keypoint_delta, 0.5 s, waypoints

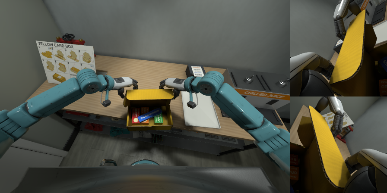R 113 452 342, -13 98 15, -75 -20 64, 51, tips 14 13 125, 21 79 126, 4 79 126. L -79 451 346, 14 98 15, -77 20 -60, 53, tips 15 -12 125, 21 -80 125, 4 -80 125. Base. Head 0 54. Camera 1407, 0 81 58, 100 0 0

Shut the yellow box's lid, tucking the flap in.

R500500500504500497497498503t502500500i500501500m500502500 L509500499504499502496501496t503497499i500500500m500500500 B500500500
